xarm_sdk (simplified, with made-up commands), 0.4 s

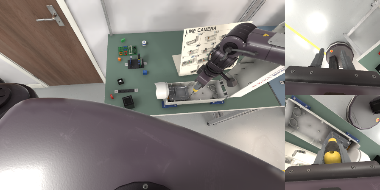R 487 -144 1053, 0 0 -100, -88 47 0, 31. L 108 539 1055, -1 0 -100, 87 -50 0, 44. Base. Head 20 66. Camera 110 23 1602, 38 14 -91, 34 -94 0
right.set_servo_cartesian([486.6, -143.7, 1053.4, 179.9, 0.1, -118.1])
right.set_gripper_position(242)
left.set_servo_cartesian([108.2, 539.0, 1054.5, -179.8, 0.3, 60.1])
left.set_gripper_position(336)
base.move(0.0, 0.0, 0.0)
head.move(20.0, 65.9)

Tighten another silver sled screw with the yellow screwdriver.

right.set_servo_cartesian([484.8, -144.3, 1053.7, 179.7, 0.0, -66.4])
right.set_gripper_position(0)
left.set_servo_cartesian([108.1, 539.0, 1054.4, -179.8, 0.3, 60.1])
base.move(0.1, -0.1, 0.0)
